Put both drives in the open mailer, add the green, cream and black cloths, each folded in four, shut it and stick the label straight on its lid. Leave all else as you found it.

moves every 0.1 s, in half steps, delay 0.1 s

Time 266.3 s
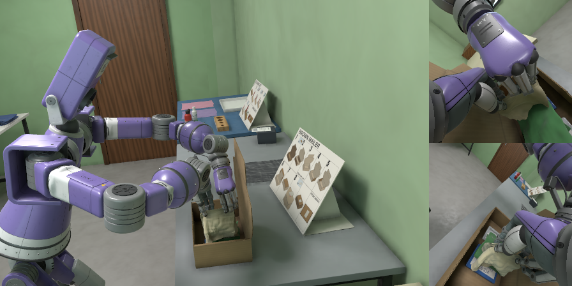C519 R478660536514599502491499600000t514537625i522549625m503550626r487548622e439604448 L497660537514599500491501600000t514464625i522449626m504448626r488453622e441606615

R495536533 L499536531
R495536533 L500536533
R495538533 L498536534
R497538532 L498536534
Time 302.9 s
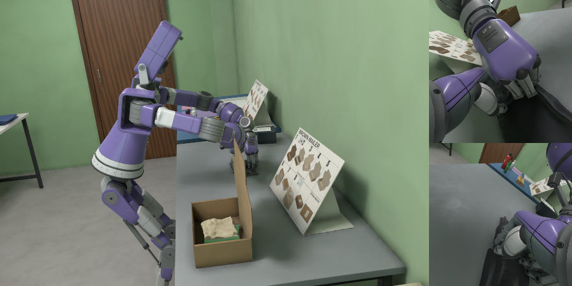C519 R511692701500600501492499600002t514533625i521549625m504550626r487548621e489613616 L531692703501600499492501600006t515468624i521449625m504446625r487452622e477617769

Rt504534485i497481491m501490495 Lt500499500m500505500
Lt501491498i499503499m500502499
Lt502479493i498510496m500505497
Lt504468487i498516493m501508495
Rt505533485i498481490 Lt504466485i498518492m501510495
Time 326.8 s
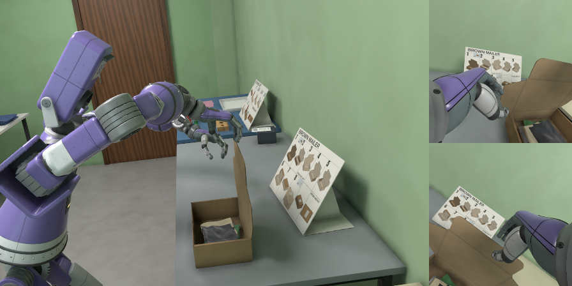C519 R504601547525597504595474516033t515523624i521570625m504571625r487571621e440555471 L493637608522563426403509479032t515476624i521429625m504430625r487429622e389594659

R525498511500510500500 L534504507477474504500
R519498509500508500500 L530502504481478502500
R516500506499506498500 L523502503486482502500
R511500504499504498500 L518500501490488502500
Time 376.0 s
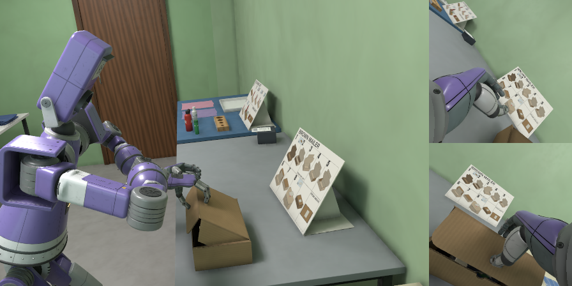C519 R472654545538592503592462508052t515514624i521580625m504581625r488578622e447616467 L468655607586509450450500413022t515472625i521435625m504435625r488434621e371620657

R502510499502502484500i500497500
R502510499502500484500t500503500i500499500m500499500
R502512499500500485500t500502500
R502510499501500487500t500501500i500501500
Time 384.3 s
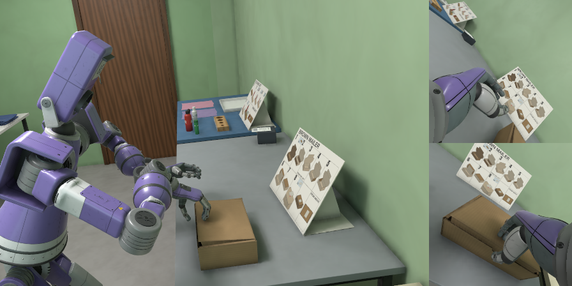C519 R469668545508600501599492508038t515520624i521574625m504572625r488574622e440632467 L468655607586509450450500413022t515472625i521435625m504435625r488434621e371620657

R502510499499500507500
R503512501500500509500
R501512502500502509500m500502500
R500510500
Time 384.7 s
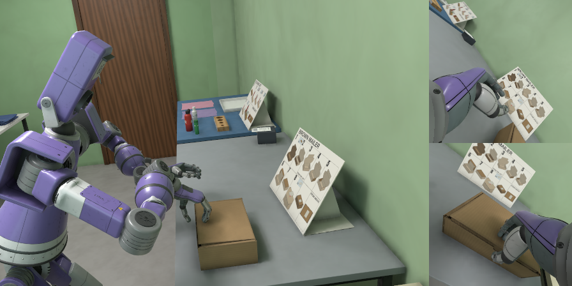C519 R469670545503600500600497508038t515520624i521574625m504572625r488574622e440632467 L468655607586509450450500413022t515472625i521435625m504435625r488434621e371620657

R502508499500500504500m500502500
R502506499
hold
Ri501500501m500502501
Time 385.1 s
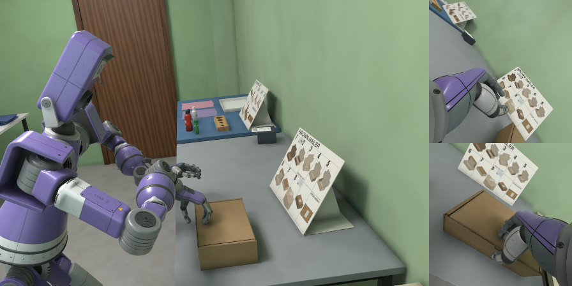C519 R469671545500600500600500508038t515520624i521573625m504574625r488574622e440632467 L468655607586509450450500413022t515472625i521435625m504435625r488434621e371620657

R500502500
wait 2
R500504500
Ri500501500
R500504500
R501504502
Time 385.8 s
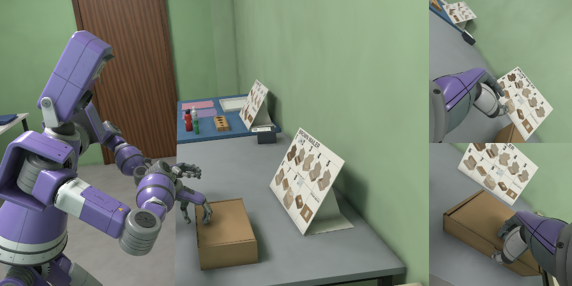C519 R469671545500600500600500508039t515520624i521573626m504574626r488574622e440632467 L468655607586509450450500413022t515472625i521435625m504435625r488434621e371620657

Ri500501499
hold
R500502500m500500499
hold
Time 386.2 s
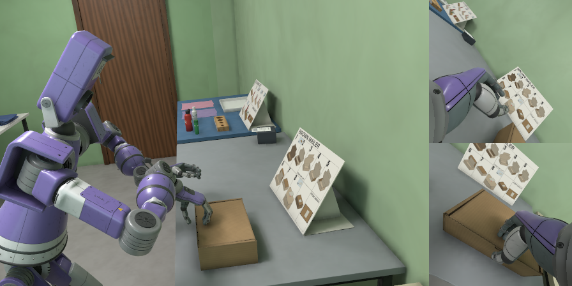C519 R470672545500600500600500508039t515520624i521574625m504574626r488574622e440632467 L468655607586509450450500413022t515472625i521435625m504435625r488434621e371620657

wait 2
R500490500i500499501
R500478500
R500464500
R499456498
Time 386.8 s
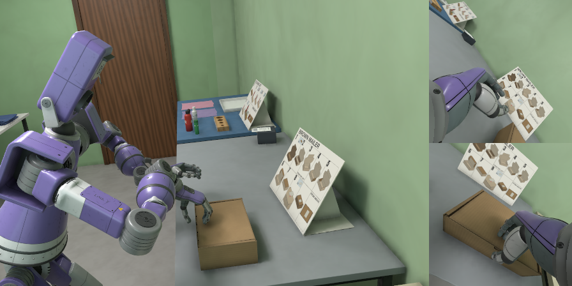C519 R469669545500600500600500508039t515520624i521573626m504574625r488574622e440631468 L468655607586509450450500413022t515472625i521435625m504435625r488434621e371620657

R500448489e513472494
R499444478
R500446461
R499452450
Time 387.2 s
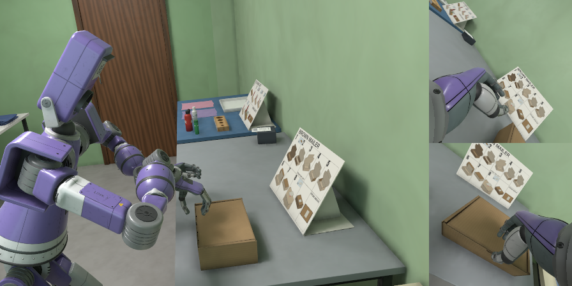C519 R469658542500600500600500508039t515520624i521573626m504574625r488574622e442626464 L468655607586509450450500413022t515472625i521435625m504435625r488434621e371619657

R500458441
R498466442
R499476450
R500486465
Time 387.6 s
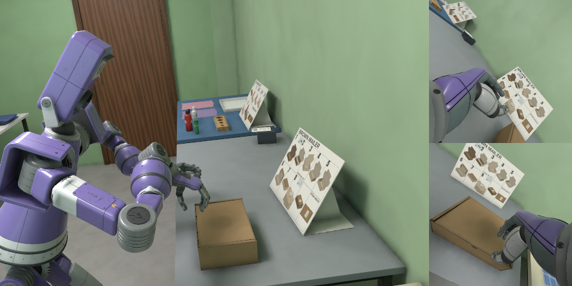C519 R469651532500600500600500508039t515520624i521573626m504574625r488574622e440623456 L468655607586509450450500413022t515472625i521435625m504435625r488434621e371619657

R500494480
hold
hold
hold
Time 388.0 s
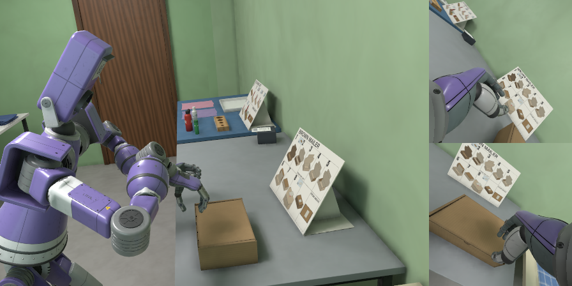C519 R469649527500600500600500508039t515520624i521573626m504574625r488574622e438622452 L468655607586509450450500413022t515472625i521435625m504435625r488434621e371619657

L501498502506502499500
L503498503513502499500
L506496504521502497500
L508496503525502497500
L509494505531502497500
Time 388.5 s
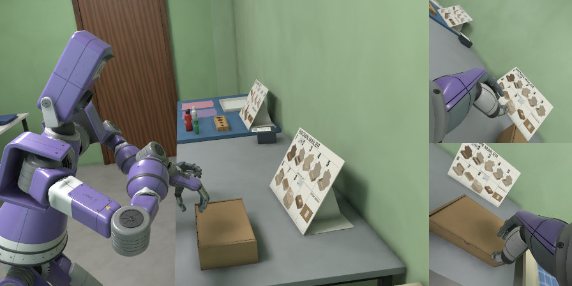C519 R469649527500600500600500508039t515520624i521573626m504574625r488574622e439622452 L469654608586512450449507414022t515472625i521435625m504435625r488434621e371619657

L510494507535502495500
L510494507538502496500
L511494506538502496500
L511492504538502496500
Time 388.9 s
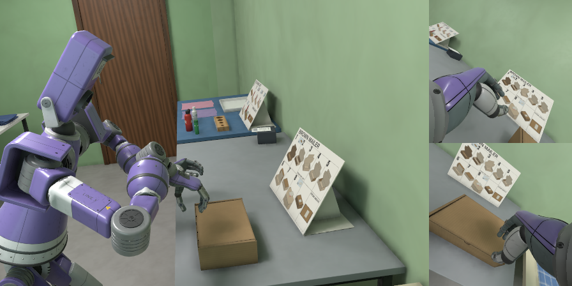C519 R469649527500600500600500508039t515520624i521573626m504574625r488574622e439622452 L471653609585523453448531420022t515472625i521435625m504435625r488434621e372618658

L511492504538502496500
L511494504538502496500
L511494506538504496500
L510494507538504496500
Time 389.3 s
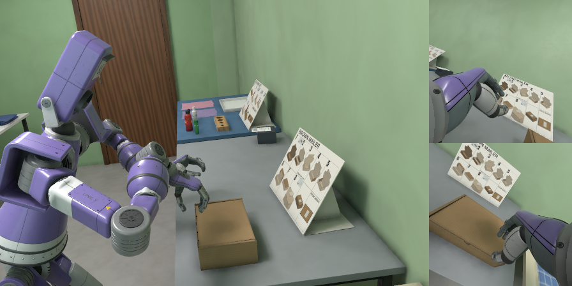C519 R469649527500600500600500508039t515520624i521573626m504574625r488574622e439622452 L473652610586531459448551431022t515472625i521435625m504435625r488434621e372618658

L509494505538502496500
L510494502538502496500
L511494504538502496500e508490503
Re502494499 L511494506538502496500
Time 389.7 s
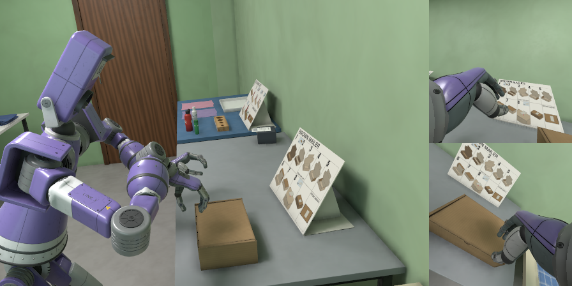C519 R469649527500600500600500508039t515520624i521573626m504574625r488574622e439622452 L475651611586540468449570451022t515472625i521435625m504435625r488434621e373616658

L511494504538504496500
L511494504538504496500
L509496505538502496500
L509496505538502496500
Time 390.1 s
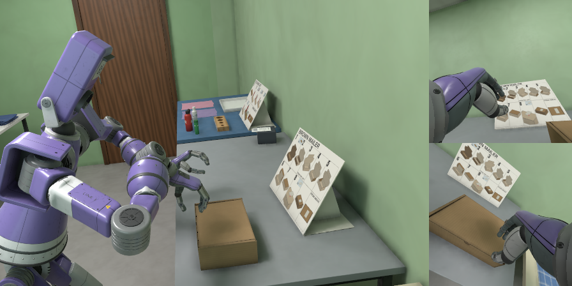C519 R469649527500600500600500508039t515520624i521573626m504574625r488574622e439621452 L477650613586544476450581470022t515472625i521435625m504435625r488434621e374615659

L511494504538502496500
L511494504533502496500
L508496503530502498500
L505498502523502498500
